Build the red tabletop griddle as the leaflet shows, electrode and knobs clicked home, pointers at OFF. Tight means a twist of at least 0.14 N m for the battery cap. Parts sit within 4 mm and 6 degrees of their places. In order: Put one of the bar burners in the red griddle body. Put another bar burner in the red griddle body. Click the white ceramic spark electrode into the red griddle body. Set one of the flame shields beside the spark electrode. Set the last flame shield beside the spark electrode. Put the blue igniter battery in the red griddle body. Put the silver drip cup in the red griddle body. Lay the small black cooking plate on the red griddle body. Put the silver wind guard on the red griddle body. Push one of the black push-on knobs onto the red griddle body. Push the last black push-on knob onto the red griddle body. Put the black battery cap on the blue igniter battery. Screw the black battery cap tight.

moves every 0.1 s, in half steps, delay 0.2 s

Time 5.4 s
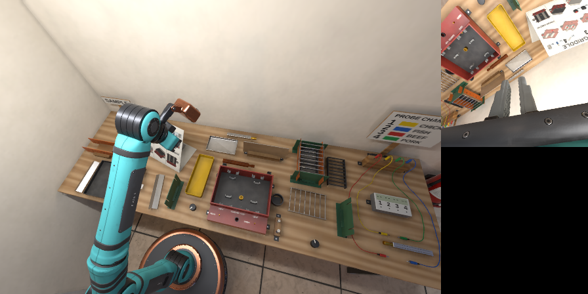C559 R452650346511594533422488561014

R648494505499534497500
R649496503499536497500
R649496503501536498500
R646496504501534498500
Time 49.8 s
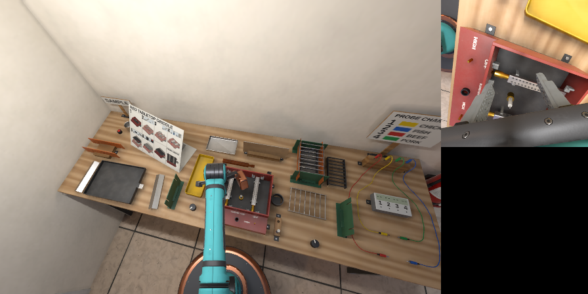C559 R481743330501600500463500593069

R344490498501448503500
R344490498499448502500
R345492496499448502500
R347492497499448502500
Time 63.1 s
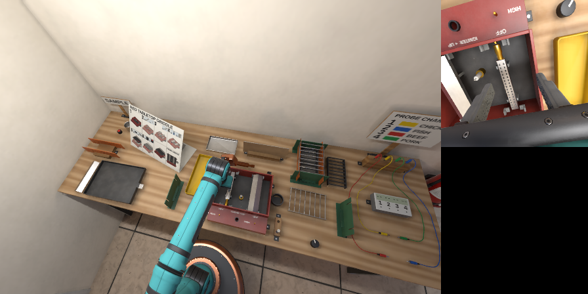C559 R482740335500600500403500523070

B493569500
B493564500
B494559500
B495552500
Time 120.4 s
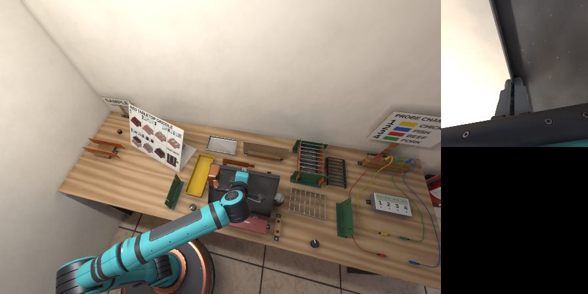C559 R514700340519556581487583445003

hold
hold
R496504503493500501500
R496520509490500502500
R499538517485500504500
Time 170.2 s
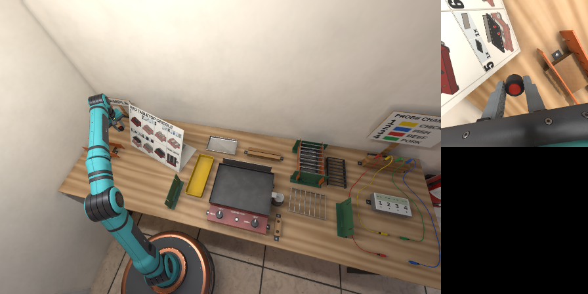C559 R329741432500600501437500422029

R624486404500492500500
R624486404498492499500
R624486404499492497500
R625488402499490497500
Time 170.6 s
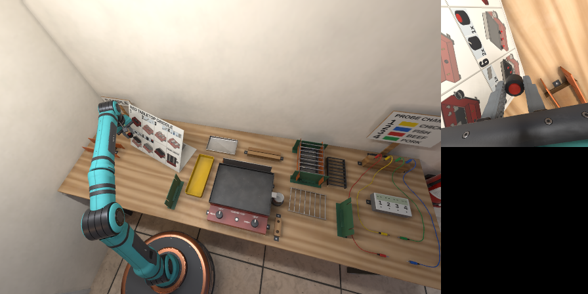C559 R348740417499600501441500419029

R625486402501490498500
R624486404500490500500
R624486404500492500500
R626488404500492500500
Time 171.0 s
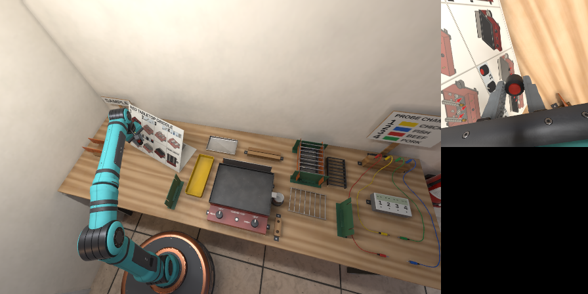C559 R368738403500600500446500416029

R626488404498492499500
R624486404499492497500
R624486404499490497500
R624486404501492498500
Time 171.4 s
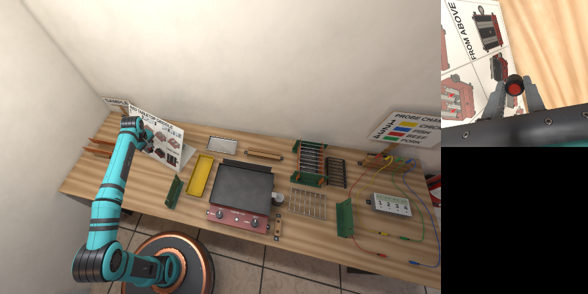C559 R387737389499600500449500414029

R624486404500490500500
R624488404500492500500
R626486404499490497500
R626488404499492497500
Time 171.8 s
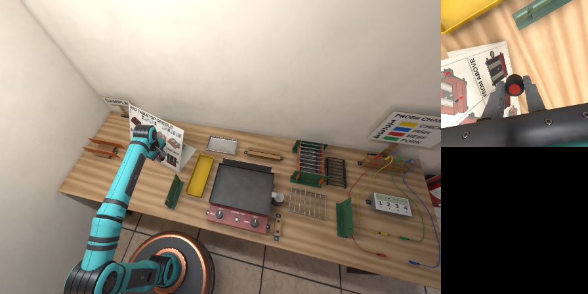C559 R406735374499600501454500411029

R626486404499492497500
R624486404499492497500
R624486404499490497500
R624486404499490497500
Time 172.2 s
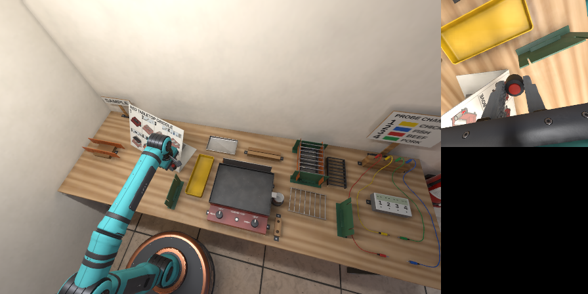C559 R425733360499600501458500409029

R624488404498492499500
R626488404498492499500
R626486404498492499500
R626486404499490497500
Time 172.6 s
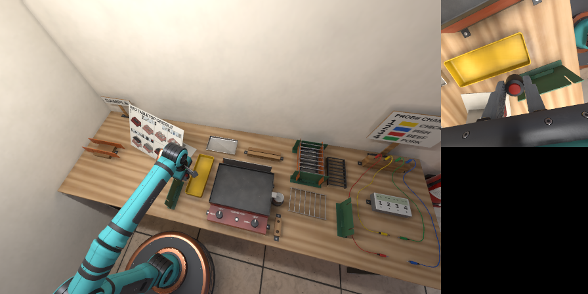C559 R444732345499600501463500407029

R624486404499490497500
R624488404499492497500
R624488404499492497500
R626490404499492497500
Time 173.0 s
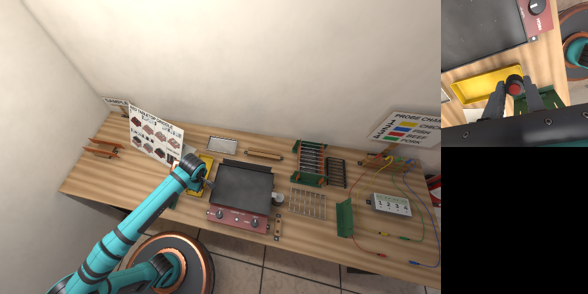C559 R464730331499600501468501405029

R626496404498492499500
R624508404496492498500
R621528406496492498500
R610554415497492496500
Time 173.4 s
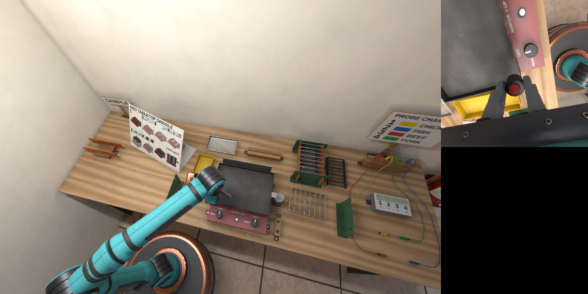C559 R481729318499600501471501404029

R596580426499492497500
R572598445
R548604463
R525588479
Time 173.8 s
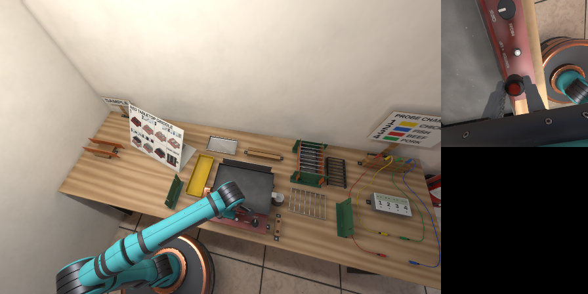C559 R500738304499600501476500403029

R511566490
R504538495
hold
hold
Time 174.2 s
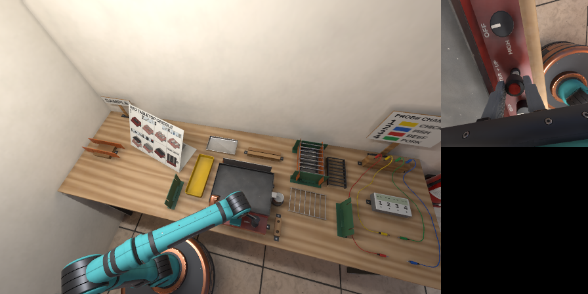C559 R505751300500600500477500403029

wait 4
R496498500
R493498501
hold
R496498500
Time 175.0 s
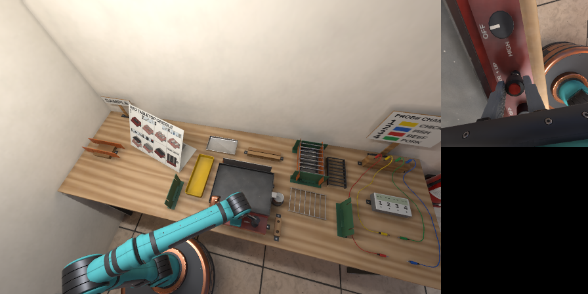C559 R505753300500600500477500403029

hold
hold
R496512498
R495524496500498500500
R495530496
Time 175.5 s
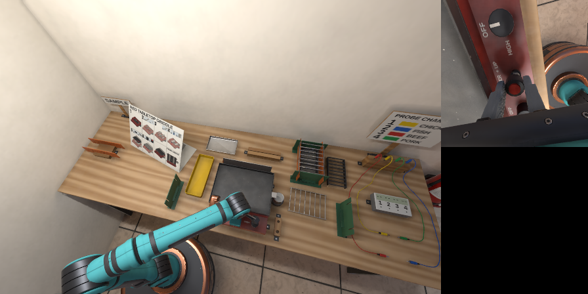C559 R504753301500600500477500403029

R497530496
R496526498
R498522499
R498514499
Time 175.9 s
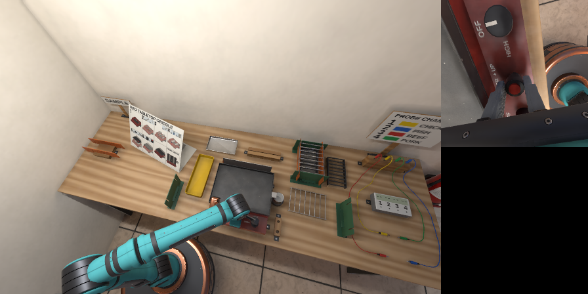C559 R504758300500600500478500403029

hold
hold
hold
R497500501500546500500
R497500501499592502500
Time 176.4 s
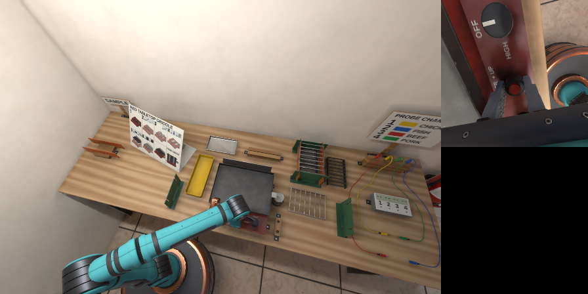C559 R504760300500600500478500403029

R497500501499632502500
R497502501499648502500
R497500501500652500500
R497500501500654500500
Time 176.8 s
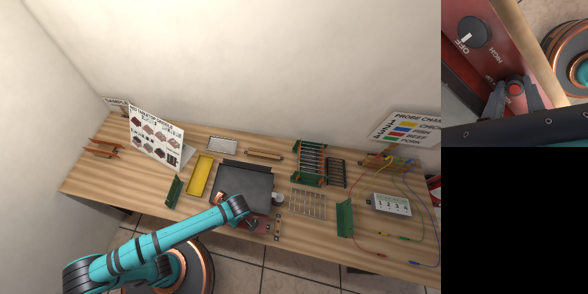C559 R504760300499600500437499422029

R497500501500654500500
R497500501500654500500
R499500502500654500500
R499500502500654500500
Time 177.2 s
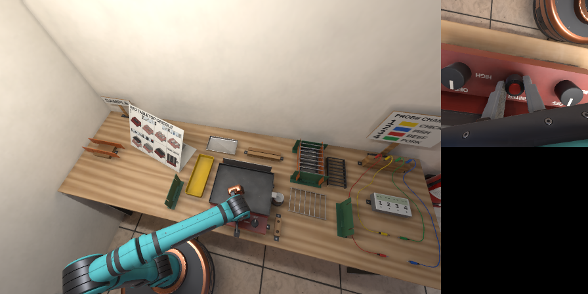C559 R504760300499600500400499492029

R499500502500654500500
R499500502500654500500
R500500500500654500500
R500500500498654499500
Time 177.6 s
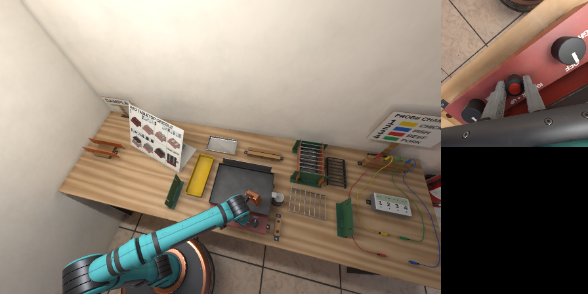C559 R504760300499600500426499568029

R500500500498654499500
R500500500498656499500
R500500500498656499500
R500500500497654501500
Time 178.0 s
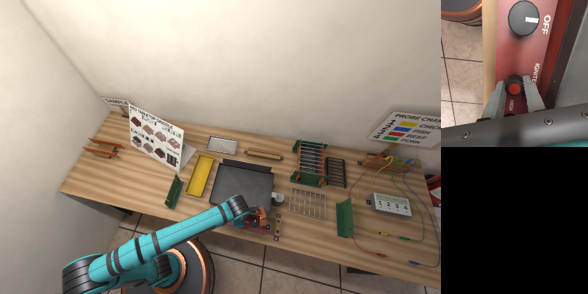C559 R504760300499600501499499600029

R501500498497654501500
R501502498497654501500
R501502498497654501500
R501502498497654501500
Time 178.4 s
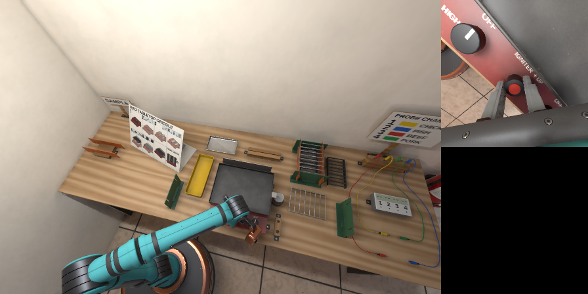C559 R504760300500600501573499568029

R499502497499654502500
R499502497499654502500
R499502497499654502500
R499502497498648504500
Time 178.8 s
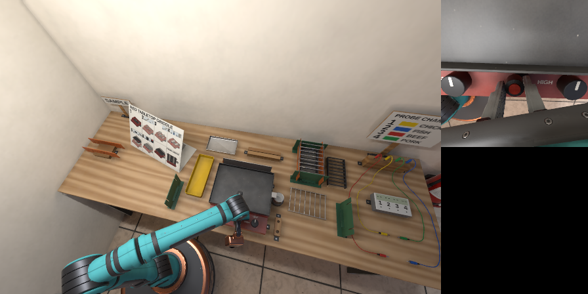C559 R504760300500600501600500493029

R499500497501610503500
hold
hold
hold
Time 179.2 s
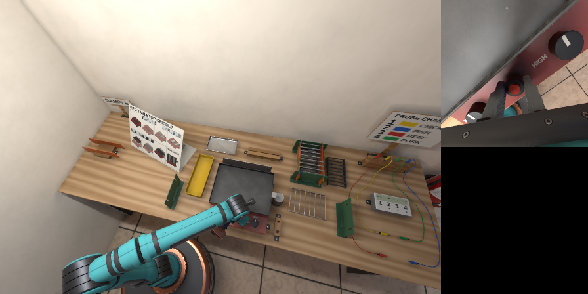C559 R504761300500600500570500429029

hold
hold
R498500499500502500510
R498498499500494500507
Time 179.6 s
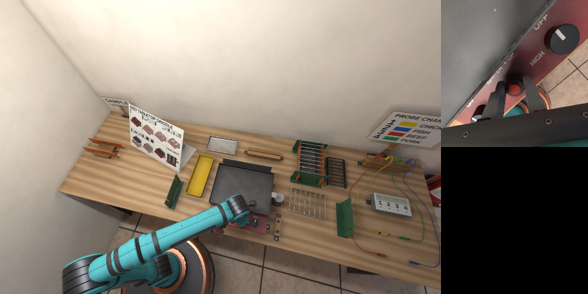C559 R504761300500600500566500425029

R496496498500456500500
R496494498502410501500
R496496498502374501500
R498498499500356500500
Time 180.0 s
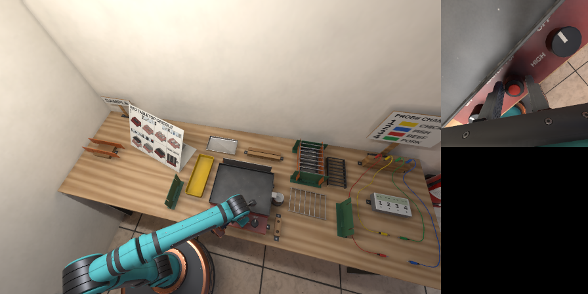C559 R504761300500600500573500431036

R498498499501350498500
R498498499501348498500
R496496498501348498500
R496498498501348498500
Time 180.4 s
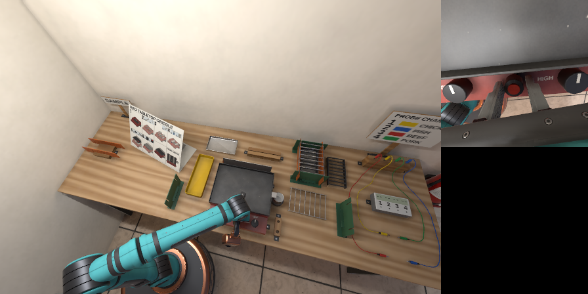C559 R504761300499600500600501500036

R498498499501348498500
R498498499501348498500
R498496499501348498500
R496496498501348498500
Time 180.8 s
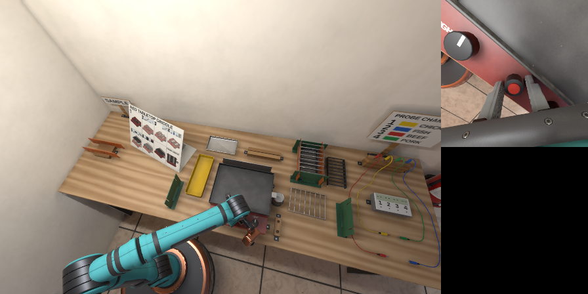C559 R504761300499600500569500573036

R496496498503348499500
R496498498503348499500
R498498499503348499500
R498498499501348498500
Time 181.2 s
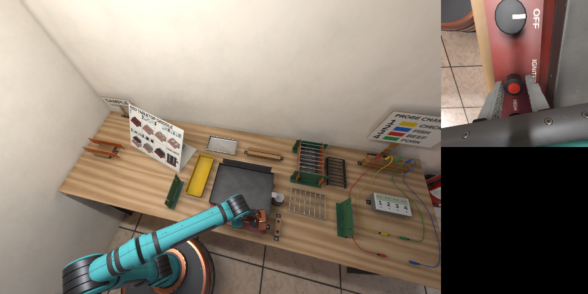C559 R504760300499600500504500600036

R498498499501348498500
R498498499500348500500
R498498499502348501500
R498496499502348501500
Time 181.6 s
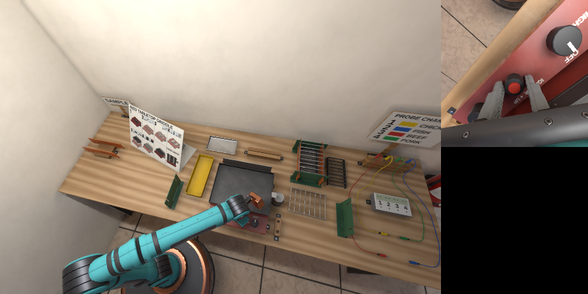C559 R504761300500600500423500564036

R498496499502348501500
R497496496501348498500
R496498498501348498500
R496498498501348498500
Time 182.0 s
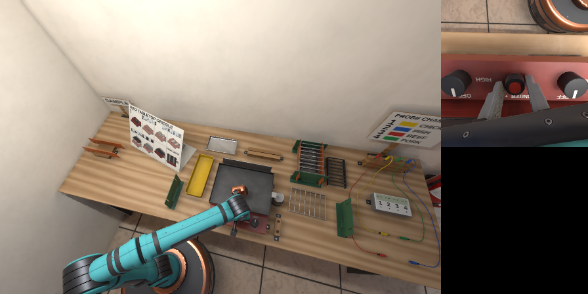C559 R504760300499600500401499488036

R498498499502348501500
R498498499500348500500
R498498499500348500500
R498498499500356500500
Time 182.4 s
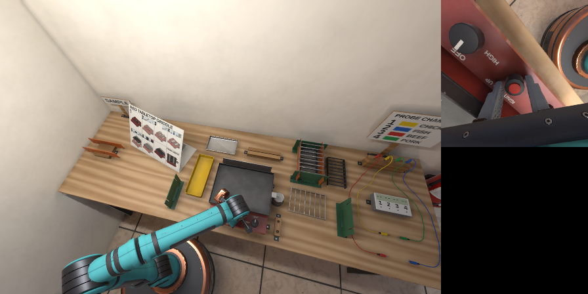C559 R504761300500600500433500426036

R498498499500394500500
R498498499500438500500
R498498499500474500500
hold
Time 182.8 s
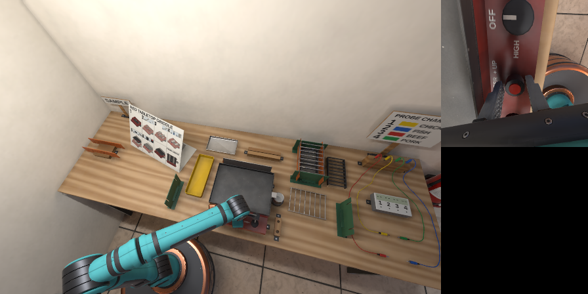C559 R504761300499600501508501400036

hold
hold
R498496499500500500464
hold
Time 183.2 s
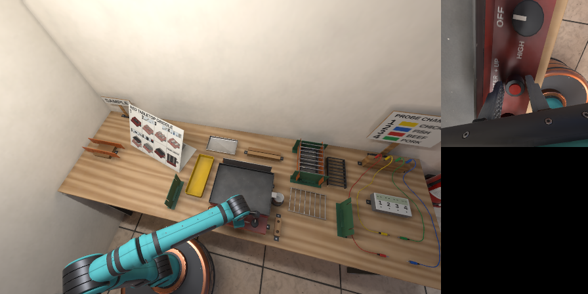C559 R504761300499600501515501401036

R498496499
hold
R498496499500508500500
R498496499500546500500
R498496499500590500500
R498498499500626500500
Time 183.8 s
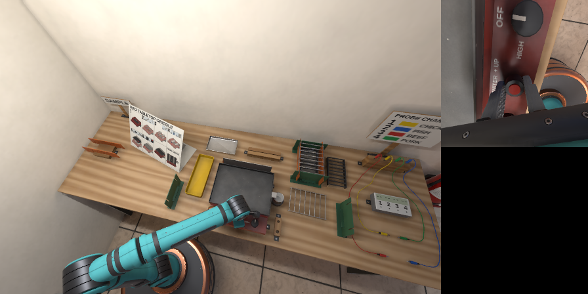C559 R504761300499600500515501401029

R498498499500644500500
R498498499499650502500
R497498501499652502500
R497498501499652502500
